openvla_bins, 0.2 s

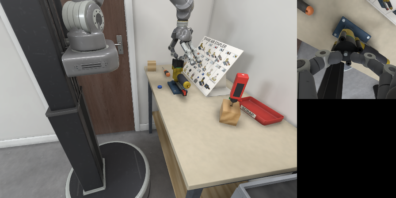R 181 -246 891, 0 83 56, 63 43 -64, 15, tips 0 -20 158, 30 123 159, 0 18 160, -30 124 157. Base. Camera 1295, -1 -84 -54

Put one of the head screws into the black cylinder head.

128 117 121 128 128 128 25 128 128 128 128 128 128 128 128 128 128 128 128 128 128 128
